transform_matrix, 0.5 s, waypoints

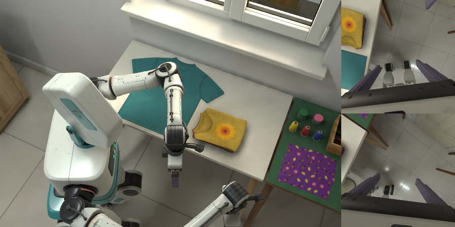R 549 -230 208, 0 0 -100, 0 -100 0, 128. L 370 -42 226, 0 0 -100, 0 -100 0, 128. Base. Camera 371 -607 1541, -1 52 -85, 100 1 -1
right matrix: 1.000 0.002 0.003 0.549 0.002 -1.000 -0.001 -0.230 0.003 0.001 -1.000 0.208; gripper: 0.128
left matrix: 1.000 0.000 0.003 0.370 0.000 -1.000 0.000 -0.042 0.003 0.000 -1.000 0.226; gripper: 0.128
base: 0.000 0.000 0.000

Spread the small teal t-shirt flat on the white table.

right matrix: 1.000 0.002 0.000 0.550 0.002 -1.000 -0.001 -0.230 0.000 0.001 -1.000 0.208
left matrix: 1.000 0.000 0.000 0.370 0.000 -1.000 0.000 -0.042 0.000 0.000 -1.000 0.226
base: 0.096 0.000 0.000
